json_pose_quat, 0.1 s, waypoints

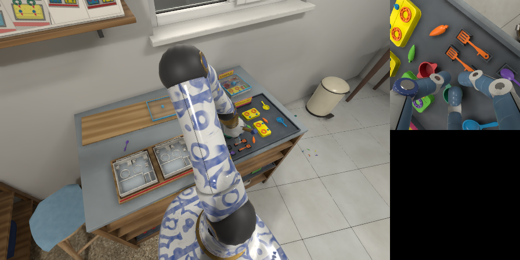R 373 -290 76, 3 -43 -90, -8 90 -43, 12, tips 0 -15 147, 12 7 147, -12 7 147. Base. Camera 7 118 781, 55 -27 -79, -44 -90 0
{"arm": {"position": [0.373, -0.290, 0.076], "rotation": [0.005, -0.040, 0.975, -0.219], "gripper": 0.012, "thumb": [0.000, -0.015, 0.147], "index": [0.012, 0.007, 0.147], "middle": [-0.012, 0.007, 0.147]}, "base": [0.000, 0.000, 0.000]}

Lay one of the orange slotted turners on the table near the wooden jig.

{"arm": {"position": [0.361, -0.316, 0.051], "rotation": [-0.004, -0.012, 0.975, -0.224], "thumb": [0.000, -0.015, 0.146]}}
